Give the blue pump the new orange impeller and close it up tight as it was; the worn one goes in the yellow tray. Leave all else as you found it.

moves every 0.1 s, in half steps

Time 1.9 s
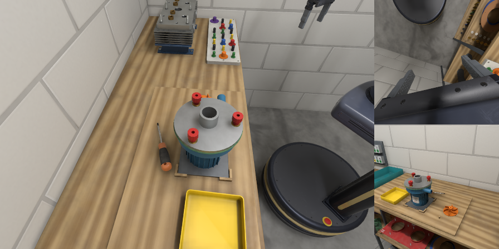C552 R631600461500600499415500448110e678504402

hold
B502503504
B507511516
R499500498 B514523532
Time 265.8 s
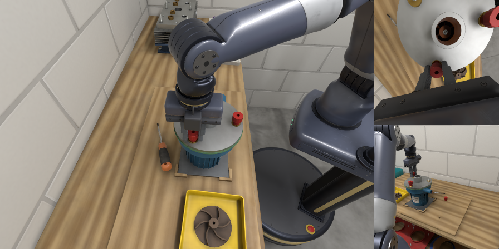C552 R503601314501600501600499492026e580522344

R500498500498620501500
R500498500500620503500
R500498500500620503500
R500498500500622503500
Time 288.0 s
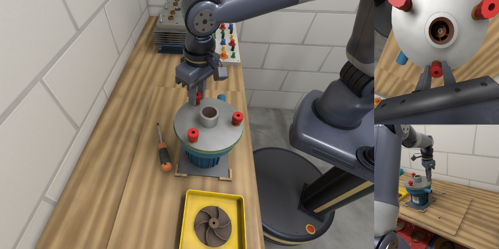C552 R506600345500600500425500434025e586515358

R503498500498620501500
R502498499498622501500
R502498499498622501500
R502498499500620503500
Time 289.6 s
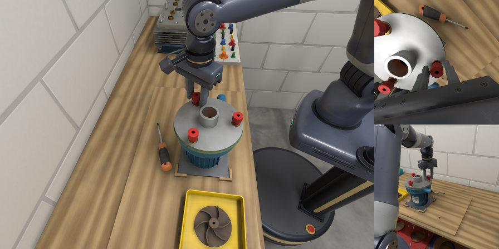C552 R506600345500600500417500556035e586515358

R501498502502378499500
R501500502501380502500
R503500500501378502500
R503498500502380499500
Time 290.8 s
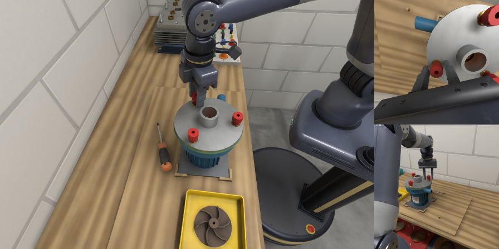C552 R506600345500600500551500414035e586515358

R501500502500380500500
R501498502500380500500
R503498500503380500500
R501498502503380500500
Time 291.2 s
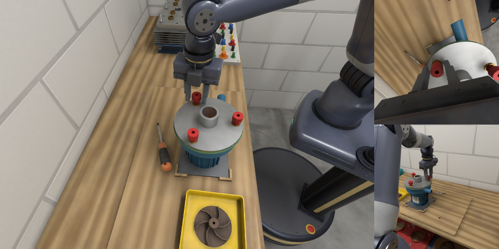C552 R506600345500600500599500486035e586515358

R503498500500380500500
R503498503500380500500
R503498503501380502500
R501500502501394502465
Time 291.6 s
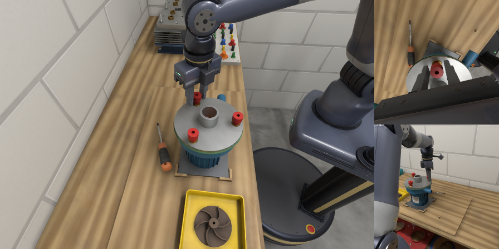C552 R506600345500600500572500569035e586515358

R503500500500480500500
R503498500500568500500
R503498500500612500500
R503498500497620500500
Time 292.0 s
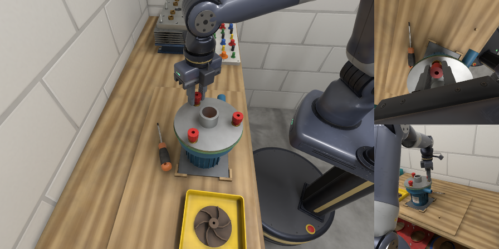C552 R506600345500600500588500548025e586515358

R502498499497622500500
R502498499498622501500
R502498499498620501500
R500498500498618501500
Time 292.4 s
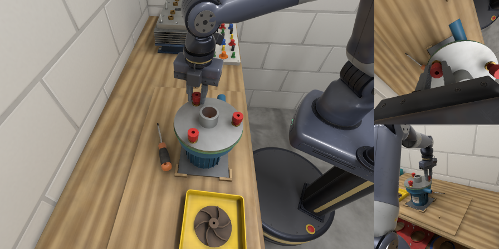C552 R506600345500600501596500471025e586515358

R500498500498620501500
R500498500497622503500
R500498500497620503500
R500498500498622501500
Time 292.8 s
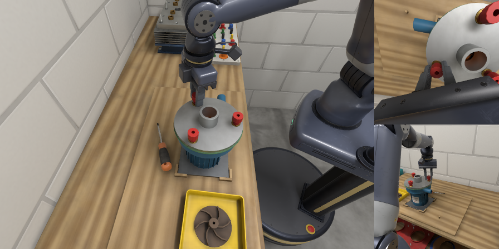C552 R506600345501600500537500407025e585515358

R500498500500620503500
R498498501500620503500
R498498501500620503500
R498498501500620503500
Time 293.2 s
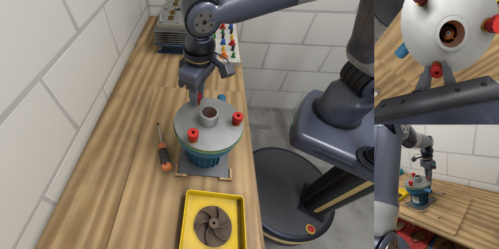C552 R506601345501600500441501419025e585515358

R500498503500620503500
R500498503500622503500
R500498503500620503500
R500498503500618503500
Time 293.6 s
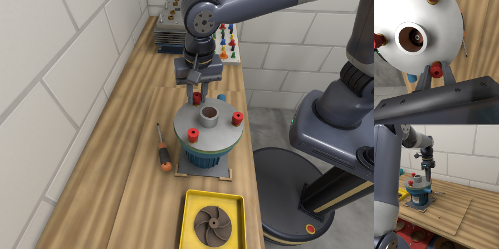C552 R506601345501600500400501495025e585515358

R501498502500620503500
R501498502500622503500
R501498502500622503500
R501498502500612503500
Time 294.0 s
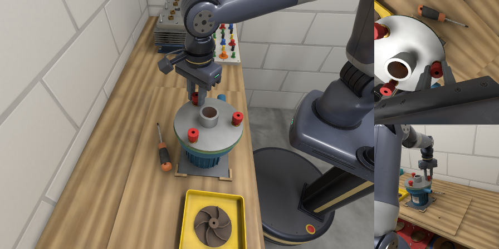C552 R506601345501600500434501576025e585515358

R501498502500570503500
hold
R501498502501504502500
hold
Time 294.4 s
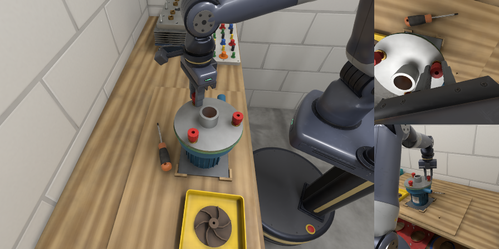C552 R506601345501600500461501592025e585515358

hold
R501498502501450502510
R501498502501400502500
R503498503501382502500
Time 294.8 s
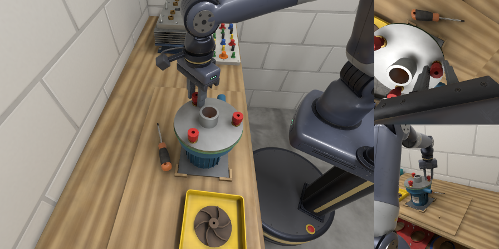C552 R506601345500600500431500573035e585515358

R504498502501378502500
R503498500501382502500
R503500500500382500500
R501500502500380500500
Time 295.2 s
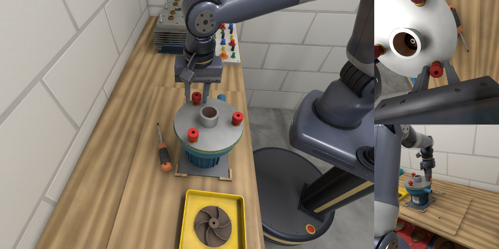C552 R506601345500600500400500491035e586515358

R501498502501382502500
R503498500501380502500
R503498500502380499500
R501498502502378499500
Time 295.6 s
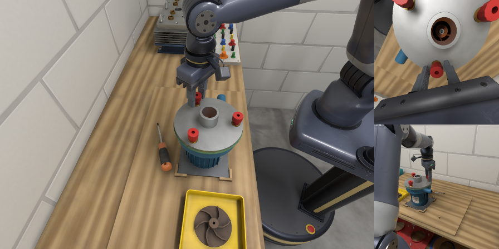C552 R506601345500600500444500417035e586515358

R501498502500380500500
R503498500500378500500
R503498500501378502500
R501500502503380500500
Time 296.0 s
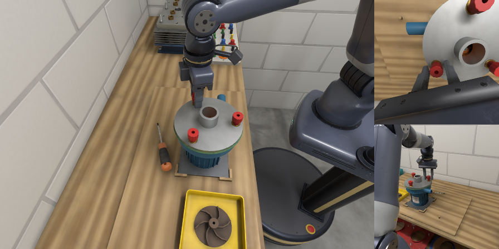C552 R506600345500600500530500405035e586515358

R501500502503380500500
R503498500500382500500
R504498502500380500500
R503498503500380500500
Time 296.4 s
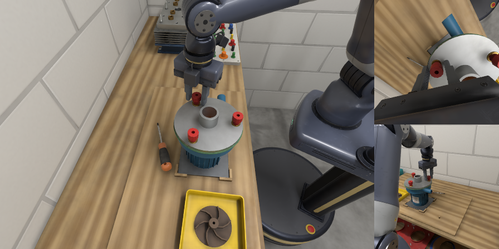C552 R506601345500600500589500454035e586515358

R501498502503380500500
R501498502503378500500
R503498500500382500500
R503498500500382500500
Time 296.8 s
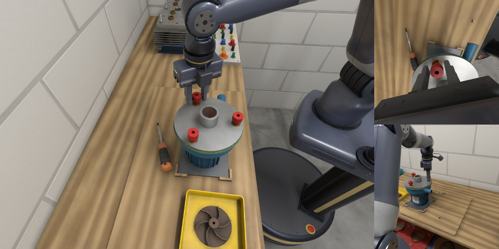C552 R506601345500600500587500550035e586515358

R503498500500394500465
R503500500500478500500
R501500502500568500500
R501500502500612500500
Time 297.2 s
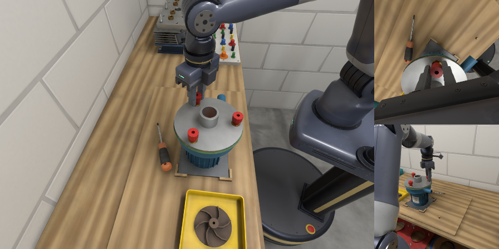C552 R506600345500600500575500566025e585515358

R501500502498622501500
R501500502498622501500
R501500502498622501500
R501500502498622501500
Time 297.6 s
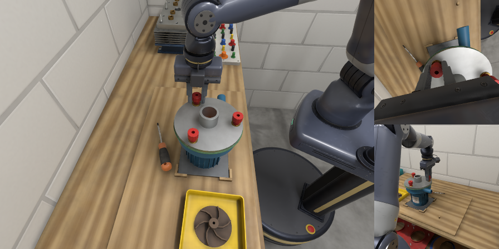C552 R506601345500600500600500494025e585515358

R500500500498622501500
R500500500498620501500
R500500500498620501500
R500500500500620503500
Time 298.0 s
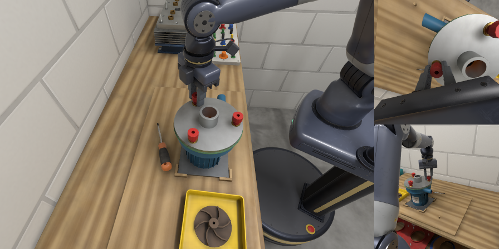C552 R506601345501600500548500412025e585515358

R500500500500622503500
R500500500500622503500
R501500502500620503500
R501500502500620503500
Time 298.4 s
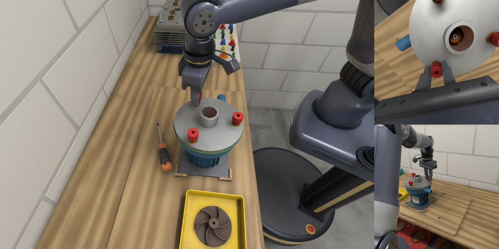C552 R506601345501600500460501408025e585515358

R501500502500620503500
R501500502500620503500
R501500502500620503500
R501500502500622503500
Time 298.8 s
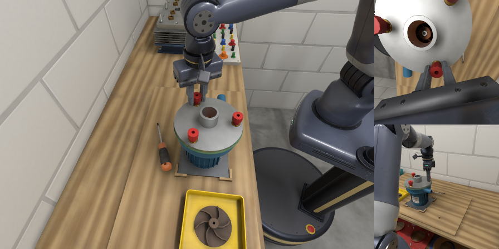C552 R506601345501600500404501473025e585515358

R501500502500622503500
R501500502500620503500
R501500502500620503500
R501500502500622503500
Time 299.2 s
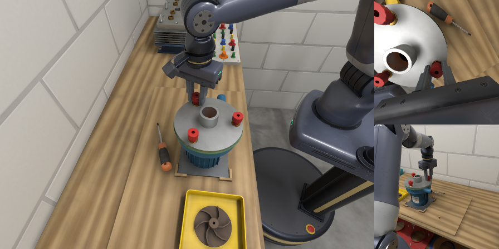C552 R506601345501600499419501559025e585515358

R501500502501612502500
R501500502501572502500
R501500502501528502500
hold
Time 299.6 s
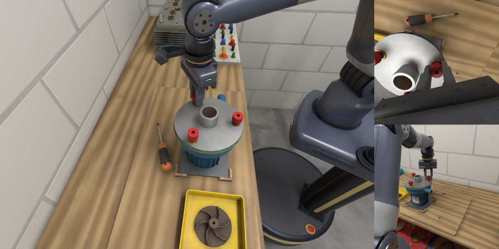C552 R506601345500600499461501592025e585515358

hold
R501500502501450502510
R501500502501400502500
R501500502501380502500
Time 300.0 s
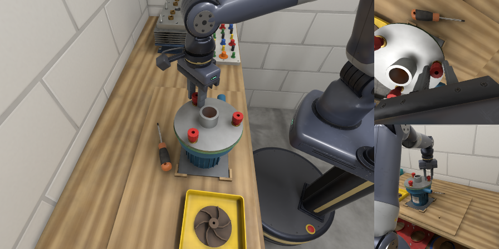C552 R506601345500600499440501580031e585515358

R501498502501380502500
R501498502501380502500
R503498500501380502500
R503498500500380500500
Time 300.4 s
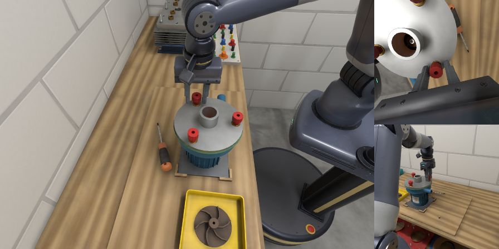C552 R506601345500600500400500491035e586515358

R503498500502380499500
R501498502503378500500
R501498502500380500500
R503498503500380500500
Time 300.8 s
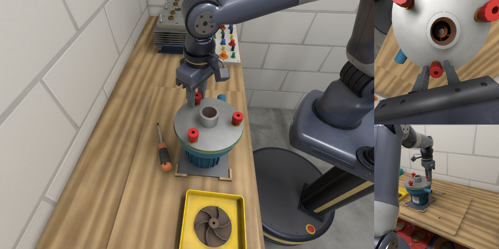C552 R506601345500600500445500416035e585515358

R503498503500382500500
R503498500500380500500
R503498500501378502500
R503500500503378500500
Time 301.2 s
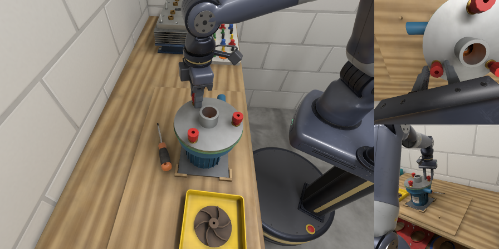C552 R506601345500600500530500405035e586515358

R503498500503380500500
R501498502500380500500
R501498502500380500500
R501500502502380499500
